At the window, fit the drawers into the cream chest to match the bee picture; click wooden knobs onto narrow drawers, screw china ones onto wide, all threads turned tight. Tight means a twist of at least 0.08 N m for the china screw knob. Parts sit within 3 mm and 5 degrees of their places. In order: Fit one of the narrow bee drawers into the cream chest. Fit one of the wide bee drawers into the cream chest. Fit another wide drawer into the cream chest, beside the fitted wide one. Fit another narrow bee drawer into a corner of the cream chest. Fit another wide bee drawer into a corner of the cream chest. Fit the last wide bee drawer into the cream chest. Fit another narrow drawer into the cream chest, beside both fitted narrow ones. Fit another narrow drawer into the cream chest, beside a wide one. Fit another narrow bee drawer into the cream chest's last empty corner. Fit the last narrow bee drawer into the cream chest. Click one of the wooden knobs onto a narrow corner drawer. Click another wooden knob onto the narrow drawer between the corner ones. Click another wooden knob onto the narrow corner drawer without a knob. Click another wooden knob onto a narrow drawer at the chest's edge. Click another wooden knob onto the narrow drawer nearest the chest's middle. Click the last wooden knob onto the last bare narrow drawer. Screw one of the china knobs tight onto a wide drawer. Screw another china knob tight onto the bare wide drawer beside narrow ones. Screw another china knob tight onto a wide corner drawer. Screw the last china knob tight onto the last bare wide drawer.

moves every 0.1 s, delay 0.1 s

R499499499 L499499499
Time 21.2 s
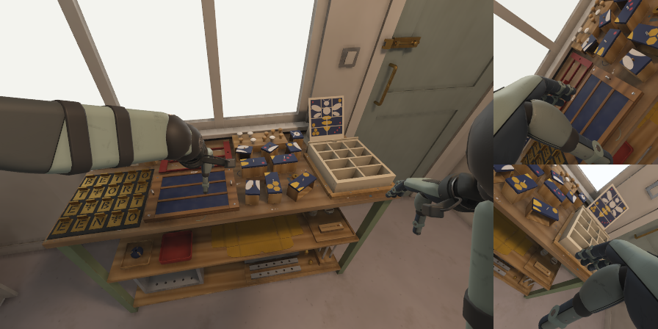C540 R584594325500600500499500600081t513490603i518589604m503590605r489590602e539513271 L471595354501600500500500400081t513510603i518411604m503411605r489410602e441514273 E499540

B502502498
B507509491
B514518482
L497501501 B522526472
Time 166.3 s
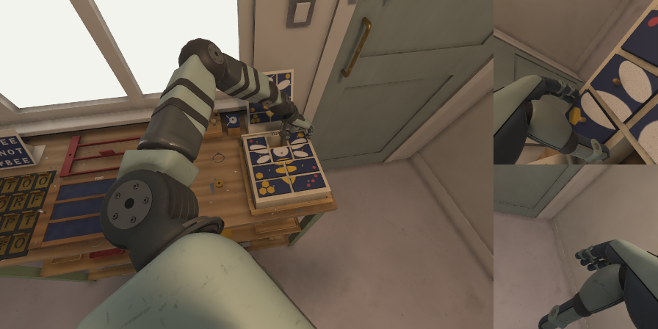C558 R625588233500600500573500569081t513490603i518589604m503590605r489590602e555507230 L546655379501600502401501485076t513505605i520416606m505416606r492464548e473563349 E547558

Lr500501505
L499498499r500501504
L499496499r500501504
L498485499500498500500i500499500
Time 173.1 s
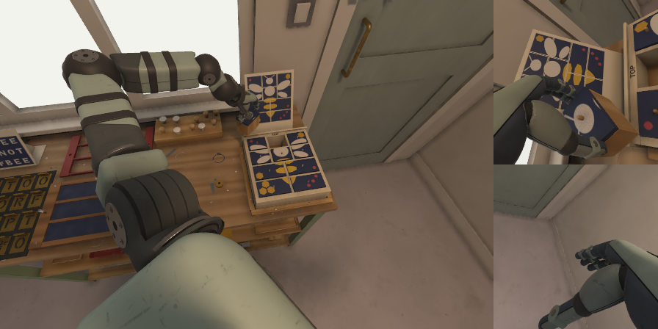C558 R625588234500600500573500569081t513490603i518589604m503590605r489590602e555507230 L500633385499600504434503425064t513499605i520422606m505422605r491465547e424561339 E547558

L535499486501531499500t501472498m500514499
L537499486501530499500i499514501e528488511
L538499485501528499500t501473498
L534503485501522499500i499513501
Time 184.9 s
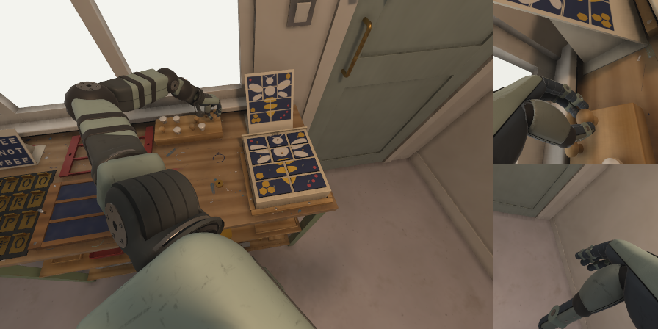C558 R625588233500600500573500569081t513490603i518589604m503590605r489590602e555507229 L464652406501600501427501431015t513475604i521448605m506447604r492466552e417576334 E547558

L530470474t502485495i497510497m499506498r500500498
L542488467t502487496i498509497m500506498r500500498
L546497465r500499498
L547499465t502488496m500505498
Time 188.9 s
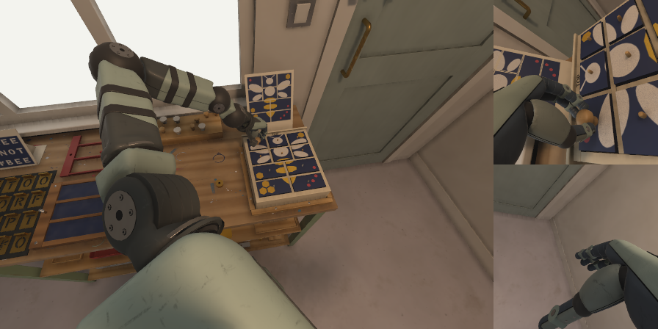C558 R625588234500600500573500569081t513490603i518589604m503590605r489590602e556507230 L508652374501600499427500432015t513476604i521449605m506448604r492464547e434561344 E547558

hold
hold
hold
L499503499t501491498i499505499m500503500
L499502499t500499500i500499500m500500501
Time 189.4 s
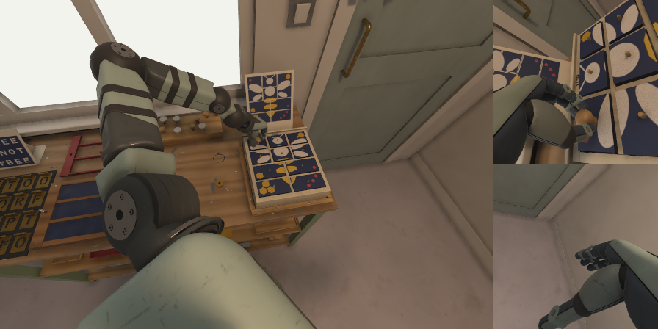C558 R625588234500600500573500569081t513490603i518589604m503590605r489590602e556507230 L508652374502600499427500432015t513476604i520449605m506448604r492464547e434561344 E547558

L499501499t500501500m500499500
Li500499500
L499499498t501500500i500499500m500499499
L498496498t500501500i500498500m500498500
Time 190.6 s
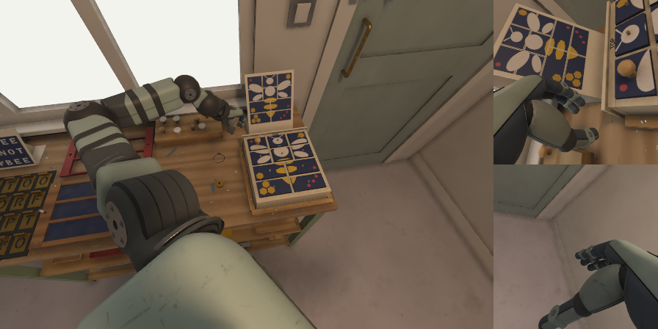C558 R625588234500600500573500569081t513490603i518589604m503590605r489590602e556507230 L485645382502600499439500421031t512483604i520439605m506439605r492466554e413583329 E547558

L449499518501487502500
L449499518500487501500
L448499518500488501500
L448500518501488501500e494508488
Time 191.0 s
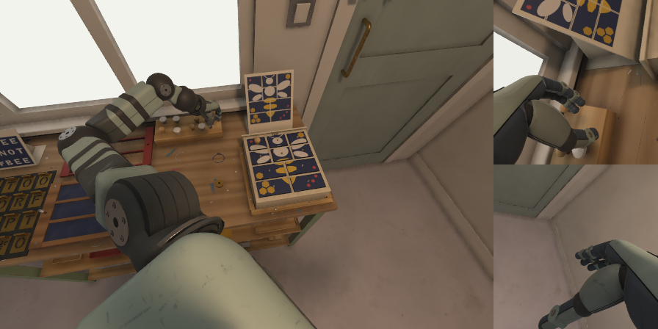C558 R625588234500600500573500569081t513490603i518589604m503590605r489590602e556507230 L463646390501600499455499411031t512483604i520439605m506439605r492466555e407592320 E547558

L450500518501489501500e496506491
L453502517501490501500e497503494
L467510511500493501500e499502497
L484519504500496501500
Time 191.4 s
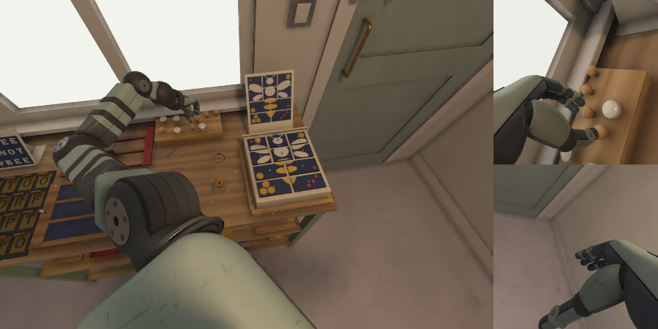C558 R625588234500600500573500569081t513490603i518589604m503590605r489590602e556507230 L443647398500600500468500405031t512483604i520439605m506439605r492466555e405595316 E547558

L496516500501498501500
hold
hold
hold
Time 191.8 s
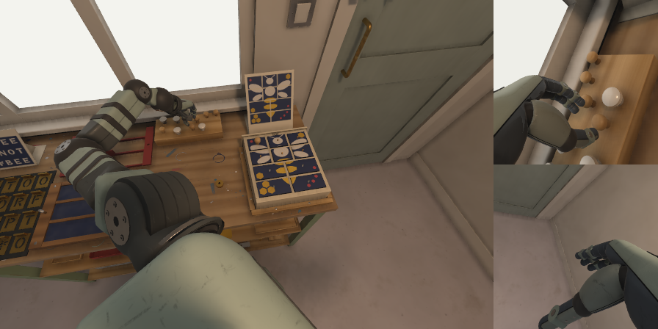C558 R626588234500600500573500569081t513490603i518589604m503590605r489590602e556507230 L441652399499600500471499404031t512483604i520439605m506439605r492466555e405596315 E547558

L500508499500500499500
L500518500
L499520499
L500515499
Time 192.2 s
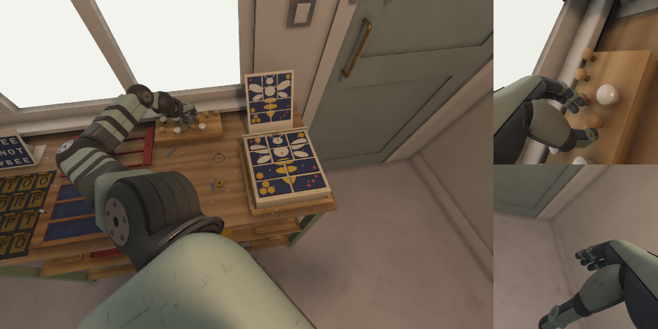C558 R625588234500600500573500569081t513490603i518589604m503590605r489590602e556507230 L441657399500600499471499404031t512483604i520439605m506439605r492466555e405597315 E547558

L500509498
hold
hold
hold
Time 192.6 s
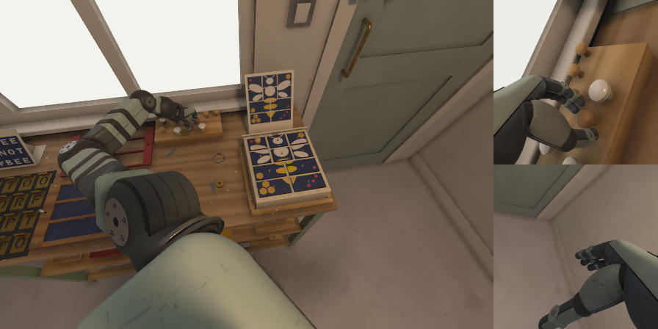C558 R625588234500600500573500569081t513490603i518589604m503590605r489590602e556507230 L441661399500600500471500404031t512483604i520439605m506439605r492466555e405598315 E547558

Lt500498500i500501500m500501500
Lt500495500i500504500m500505500
hold
Lt500495500i500504500m500505500
Lt500496500i500504500m500505500
Lt500496500i500504500
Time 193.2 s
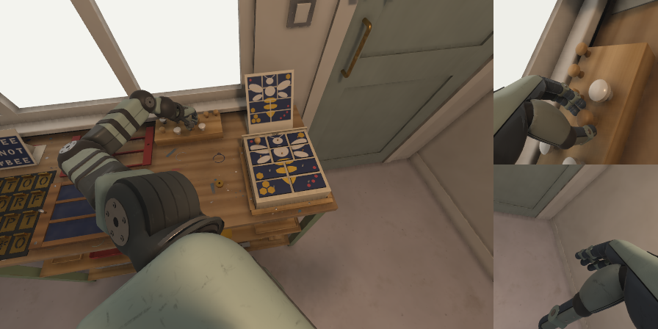C558 R625588234500600500573500569081t513490603i518589604m503590605r489590602e556507230 L441660399500600500471500404022t512478604i520443605m506444605r492466555e405598315 E547558

Lt500500499i500501500m499500500
Lt501487496i499505498m499506497r500500499
L500497499t503474490i498511496m499512494r500500497
L500485499t504469487i498514495m499515493
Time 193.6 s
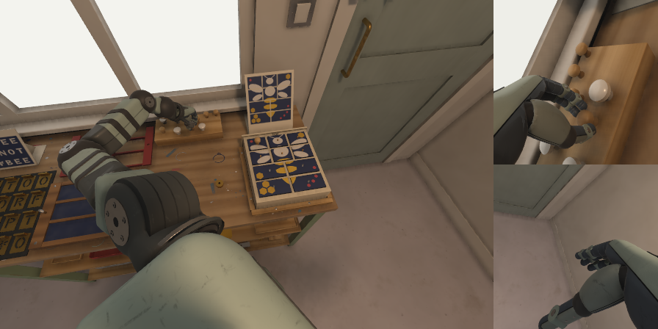C558 R625588234500600500573500569081t513490603i518589604m503590605r489590602e556507230 L441660399500600500471500404018t513476604i520446605m505445605r492466555e405598315 E547558

L501471499t503474489i499512496e498495501
L506458497t501481493i499509497m500512495r500500498e499493503
L514454495t500484494i499507498r500500498
L531466492r500500498
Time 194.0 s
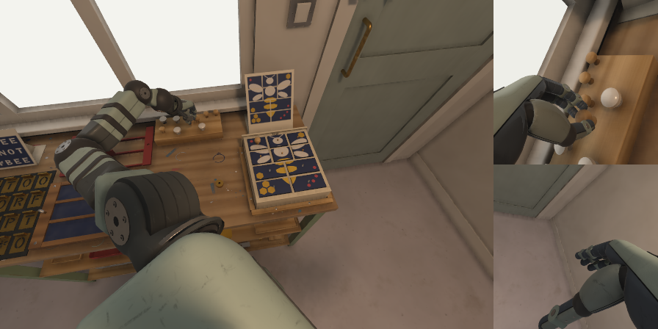C558 R625588234500600500573500569081t513490603i518589604m503590605r489590602e556507230 L442650399500600500471500404013t514473604i520448604m504445605r492466552e405596315 E547558

L546485488500500500500t499483493r500500498
L554495486t499488496i499505499m501509497r500500498
L555498485t499486495r500499498
L556498485t499484494i499506498m500511496
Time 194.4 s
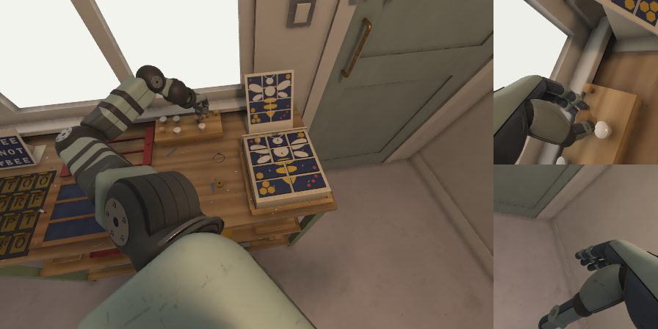C558 R626588234500600500573500569081t513490603i518589604m503590605r489590602e556507230 L458642395500600500471500404014t513473604i520448605m504445605r492466549e407591321 E547558

L555498485t500483494i498507497m500512495r500499499
L554498485501499499500t500484494r500499499
L554498485t500485495i499506498
L554499485
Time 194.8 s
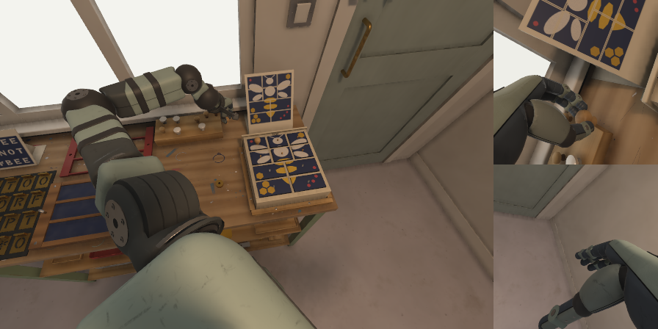C558 R625588234500600500573500569081t513490603i518589604m503590605r489590602e556507230 L484641388500600500471500404014t512473604i519448604m505445605r492464548e422567337 E547558

L555499484t501483494i499506498
L556499484
L557498485
L555499485
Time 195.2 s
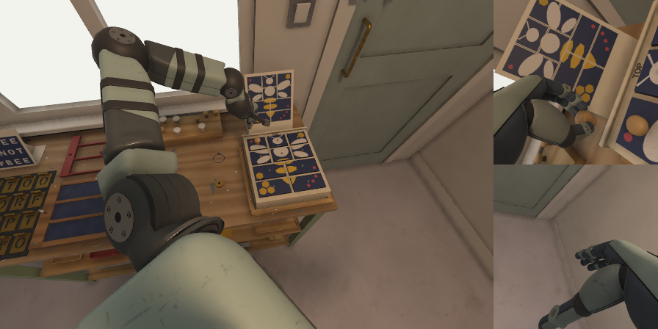C558 R625588234500600500573500569081t513490603i518589604m503590605r489590602e555507230 L504642383500600500471500404014t512474604i520448604m506445605r492464547e442554345 E547558

L551501485t501486495i499504499m499510496
L539507488t501488496i499503499
L525512493t501489496m500509496
L511510496t501488496m500510496
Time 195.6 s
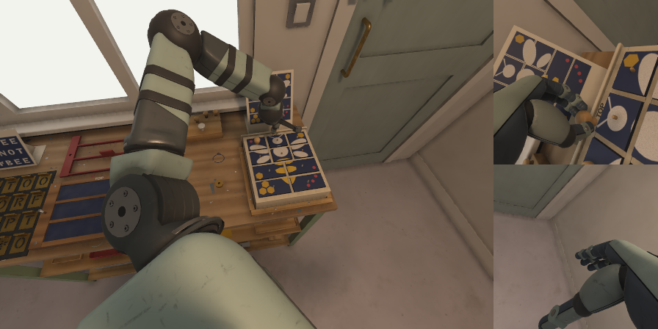C558 R625588234500600500573500568081t513490603i518589604m503590605r489590602e555507230 L524643377500600500471500404015t512474604i520448604m505445605r492464547e465550347 E547558

hold
Lt501485495i499504499
Lt501484495i499505499m500511496
hold
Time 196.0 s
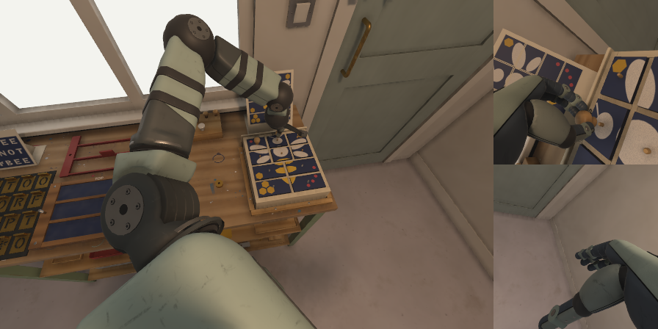C558 R625588233500600500573500569081t513490603i518589604m503590605r489590602e555507230 L527646376501600500472500404015t512474604i519448604m505445605r492464547e470552347 E547558

hold
L499499500
Lt501486496m499510496
L499499500
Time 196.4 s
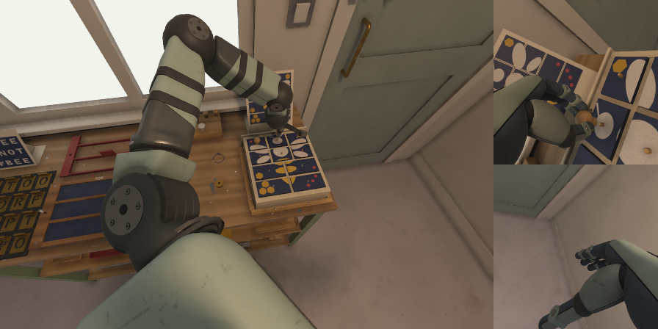C558 R625588234500600500573500569081t513490603i518589604m503590605r489590602e555507230 L527646376501600500471500404015t512474604i519448605m506445605r492464547e469552347 E547558

Lt500488496i500503499
hold
Lt500489497m500509496
L500500499
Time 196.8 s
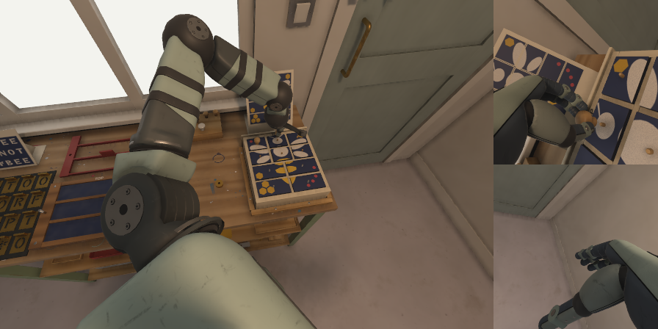C558 R625588233500600500573500569081t513490603i518589604m503590605r489590602e555507230 L527646377501600500471500404015t512474604i520448605m505445605r492464547e469552347 E547558

L500503498501500501500
L500504498
L500505497i499502499
L500505498
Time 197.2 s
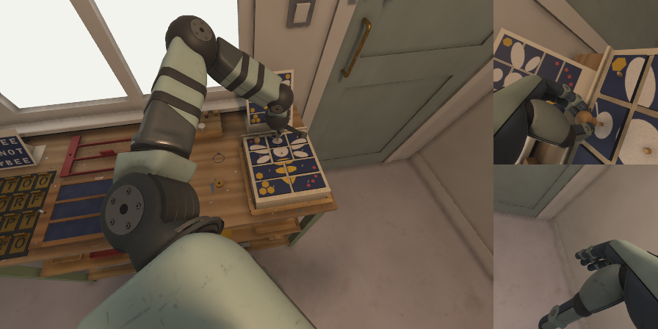C558 R625588233500600500573500569081t513490603i518589604m503590605r489590602e555507230 L527647376500600501471500404015t512475604i520448605m505445605r492464547e471552347 E547558

L500504498500500501500
L499503499
L499503499t501487496i500503499
L499503499m500509496
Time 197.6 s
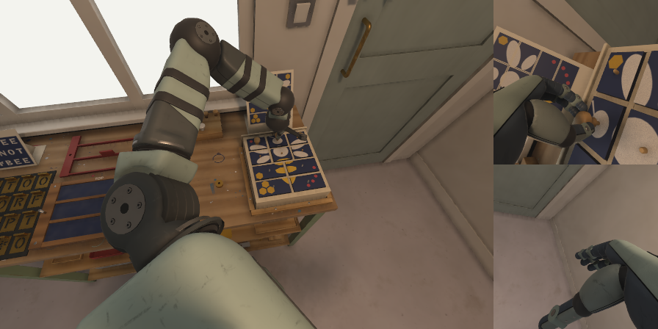C558 R625588233500600500573500569081t513490603i518589604m503590605r489590602e555507230 L527649376499600501471500404015t512475604i519448604m505445605r492464547e472553347 E547558

L500504499
L500504499
L499504499m499510496
L499503499
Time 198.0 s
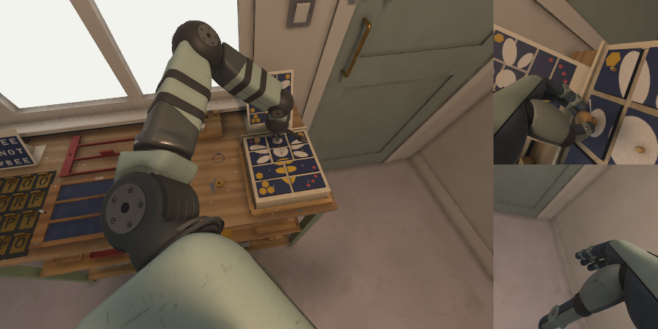C558 R625588233500600500573500569081t513490603i518589604m503590605r489590602e555507230 L527651376499600500472500404015t513474604i520449604m506445605r492464547e473554347 E547558

L499503499
L499504499t500484494i499503499m499511495
L498505499t500481493i499504499m500512495
L498506499t501479492i499506499m500513495
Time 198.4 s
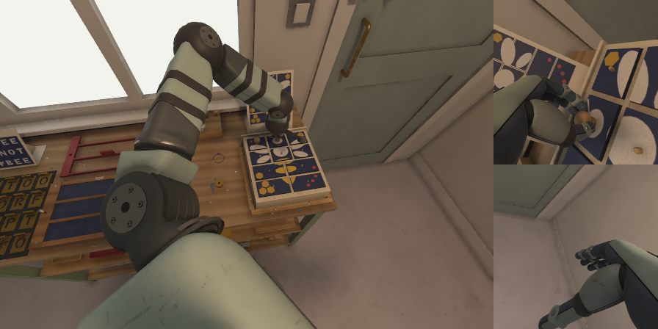C558 R625588234500600500573500569081t513490603i518589604m503590605r489590602e555507230 L527652376499600501472501404014t513474604i520449604m505446605r492464547e473555348 E547558

L498506500t501478491i499507498m500514494
L498506500t501477491
Lt501478491i499505498
L498506500t501479492m499513495
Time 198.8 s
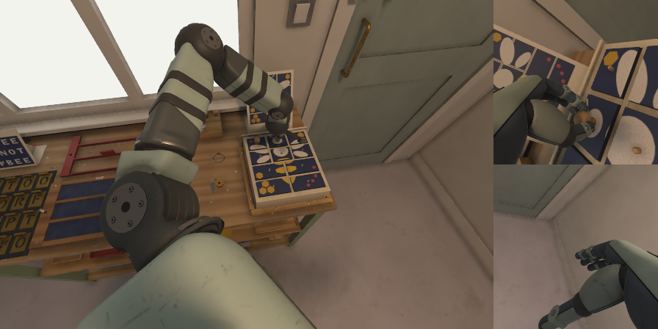C558 R625589234500600500573500569081t513490603i518589604m503590605r489590602e555507231 L528652377499600501472501404013t513474604i520450604m506446604r492464547e474556348 E547558

Lt500480492i499504499m499512495
L499500500500500500500t500481493i499503499
hold
hold
hold
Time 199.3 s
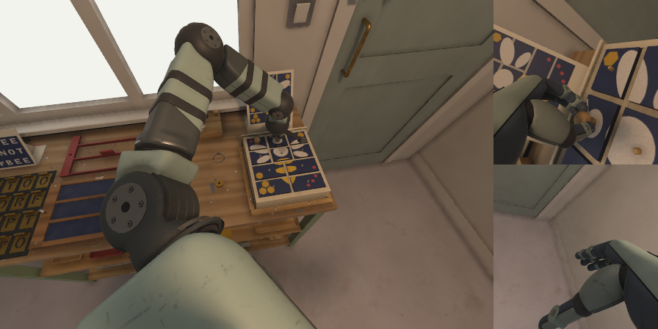C558 R625588234500600500573500569081t513490603i518589604m503590605r489590602e555507230 L528652376499600501472501404014t513474604i519450604m506446604r492464547e474555348 E547558

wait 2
L498500500t500484495i500503499m499509497
Lt500494499i500501500m500504499
Lt500501500i500499500m501500500
Lm500499500
L499499499i500499500
L498496499t499500500i500499500m500499500
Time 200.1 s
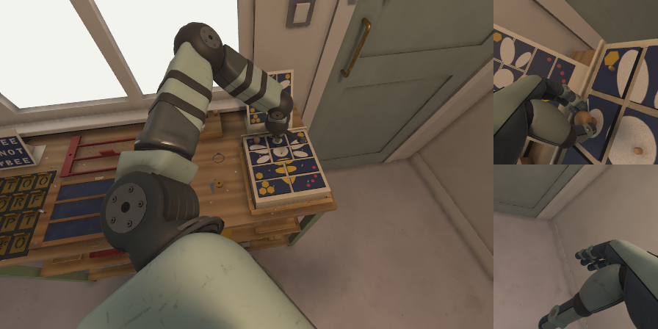C558 R625588234500600500573500569081t513490603i518589604m503590605r489590602e555507230 L527652376499600501472501404018t513477604i520448604m506445605r492464547e473555348 E547558

L493485501t499502500i500497500m500497500
L485476505t499506500i500494501m500494500r500501502
L469480512i500493501r500501504
L453491518499501500500t500504500m499498501r500501504
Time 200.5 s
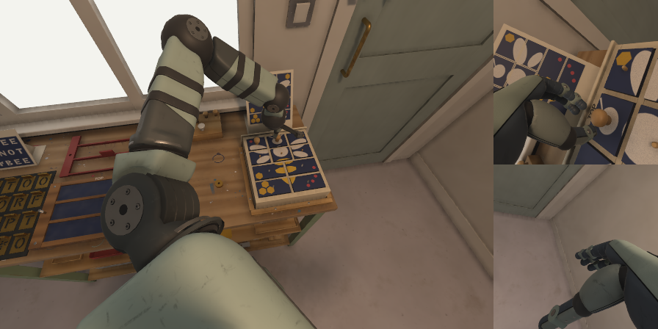C558 R625588233500600500573500569081t513490603i518589604m503590605r489590602e555507230 L523646378499600501471501404025t512480604i520444605m506440605r492465548e468552347 E547558

L445499520i500497500r500501505
L443501521r500501504e439514493
L444500521i500499500e440520489
L445500520r500500502
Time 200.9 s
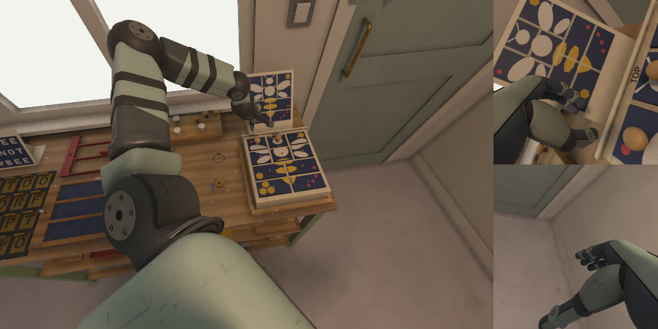C558 R625588233500600500573500569081t513490603i518589604m503590605r489590602e555507229 L498645388499600500471500404030t512483604i520440605m505439606r492466554e439556344 E547558

L445499520
L445499520m500499500
L447500519e456560471
L446501519499500500500e468559471
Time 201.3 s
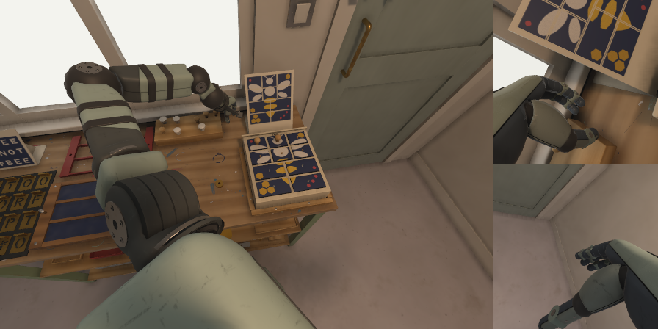C558 R625588234500600500573500569081t513490603i518589604m503590605r489590602e555507230 L479645396500600500471500404031t512483604i520439605m505439606r492466555e421567337 E547558

L442502519
L444500519
L446500519
L451501518500501500500
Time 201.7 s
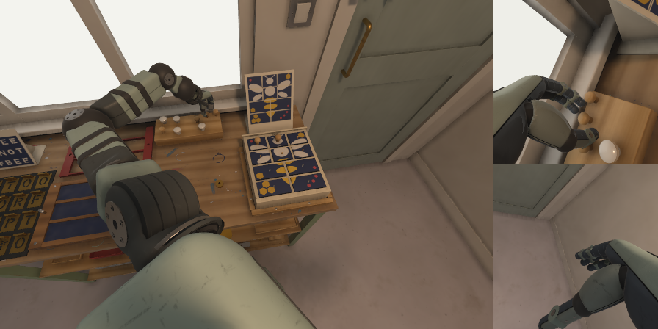C558 R625588234500600500573500569081t513490603i518589604m503590605r489590602e556507230 L456646405500600500471500404031t512483604i520439605m505439606r492466555e411586327 E547558

L466510512
L482518506
L494515501
hold
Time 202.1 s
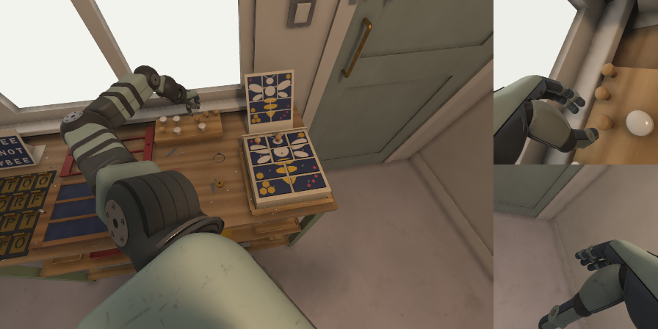C558 R626588234500600500573500569081t513490603i518589604m503590605r489590602e556507230 L444651410500600499470499405031t512483604i520439605m505439606r492466555e410587326 E547558

hold
hold
hold
hold
hold
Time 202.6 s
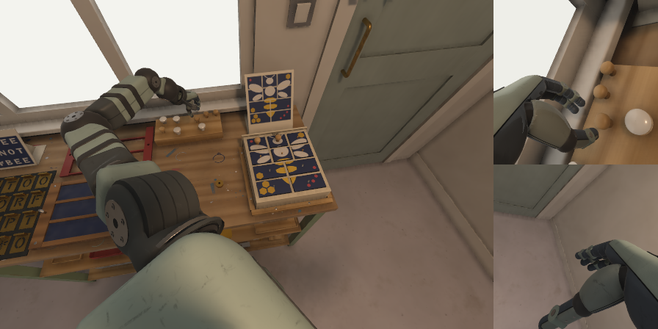C558 R625588234500600500573500569081t513490603i518589604m503590605r489590602e556507230 L444652410500600500470500405031t512483604i520439605m505439606r492466555e410587326 E547558

L501499498
hold
hold
hold
L501509498500499500500
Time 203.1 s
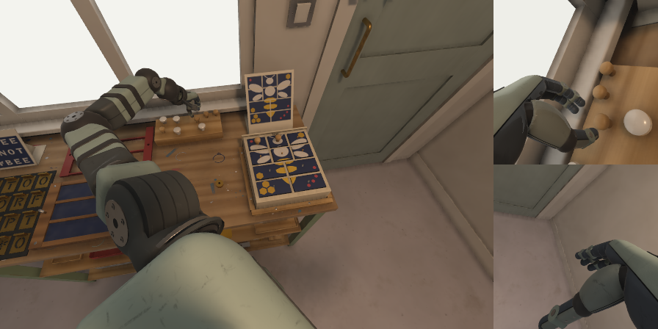C558 R625588234500600500573500569081t513490603i518589604m503590605r489590602e556507230 L444652410500600500470500405031t512483604i520439605m505439606r492466555e410587326 E547558

L502518497501499500500e503506502
L501520498e503507501
L500516498e503504502
L500508498e502502502
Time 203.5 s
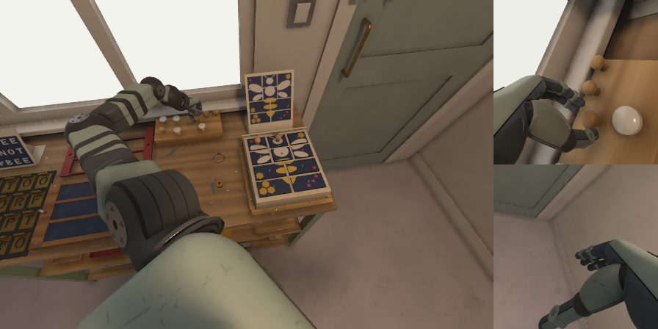C558 R625588234500600500573500569081t513490603i518589604m503590605r489590602e556507230 L445659410500600500471500404031t512483604i520439605m505439606r492466555e411589326 E547558

hold
L500499498
hold
Lt500499500i500501500m500502500
Lt500495500i500504500m500506499
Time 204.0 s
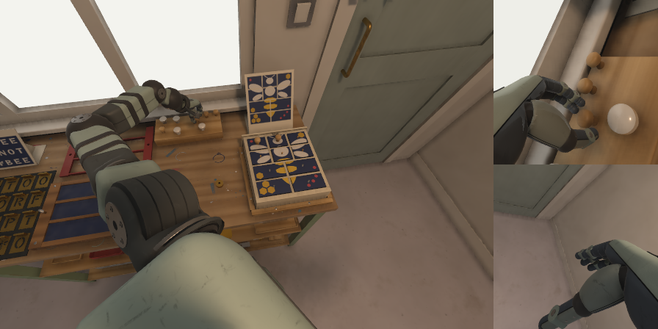C558 R625588234500600500573500569081t513490603i518589604m503590605r489590602e556507230 L445661410500600500471500404031t512483604i520439605m505439606r492466555e411589326 E547558

Lm500506500
Lt500496500i500505500m500505500
Lt500496500i500505500m500505500
Li500505500
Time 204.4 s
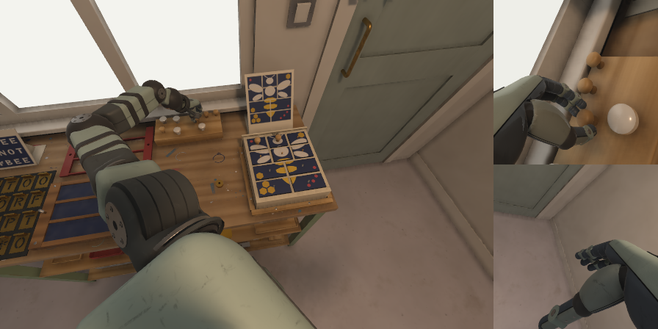C558 R625588234500600500573500569081t513490603i518589604m503590605r489590602e556507230 L445661410500600500471500404021t513478604i520444605m505445605r492466555e411589326 E547558

Lt500496500
Lt501488496i499505498m500506497r500500499
Lt503476491i498511496m499511495r500500497
Lt503473489i498513495m499513494
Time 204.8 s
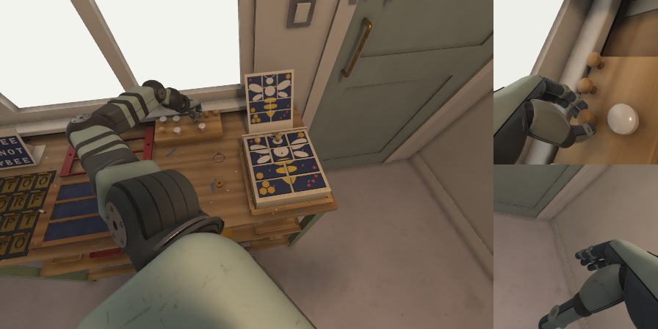C558 R625588234500600500573500569081t513490603i518589604m503590605r489590602e556507230 L445660410500600500471500404016t513476604i520447605m505447605r492466555e411589326 E547558

L500496499t502477491i498512496m500512495
L500485499t502477491i498513496m500512495r500500498
L501472498t502479492i499512496m500511495r500500498
L505460496t502481493i499511496r500500498
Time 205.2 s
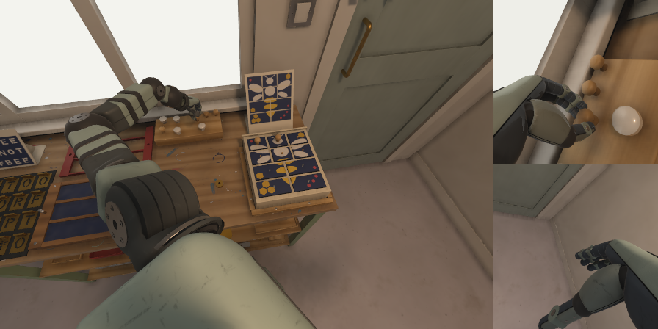C558 R625588234500600500573500569081t513490603i518589604m503590605r489590602e556507229 L445657410500600500471500404015t513475604i519447605m505448605r492466552e411588326 E547558

L512456493t501483494i499509497m500509496r500500498
L527467487t501486496i498508498m500508497r500500498
L541483480t501487496i498507498m500507497r500500498e504497505
L548494476t501488497i499506498r500499498e508496509
